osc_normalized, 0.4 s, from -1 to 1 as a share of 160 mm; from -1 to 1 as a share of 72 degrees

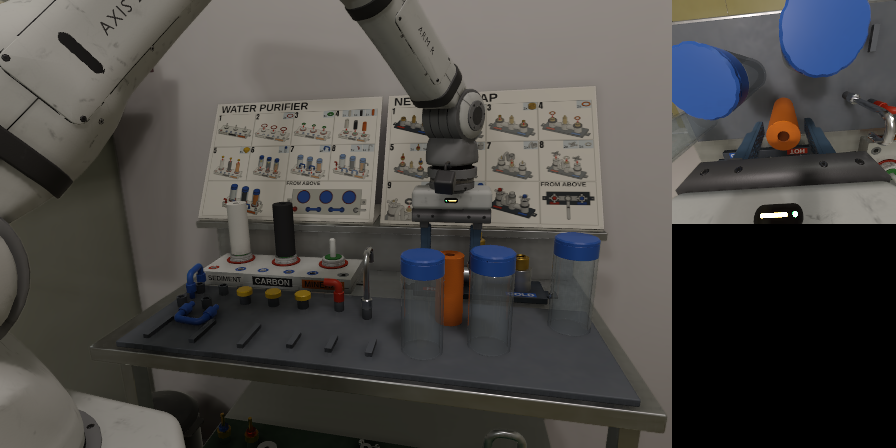R 570 -279 103, 1 0 -100, -8 100 0, 57. Camera -92 -338 343, 91 33 -25, 33 -94 -4

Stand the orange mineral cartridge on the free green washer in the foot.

[0.000, 0.000, 0.000, 0.000, 0.000, 0.000, 0.40]
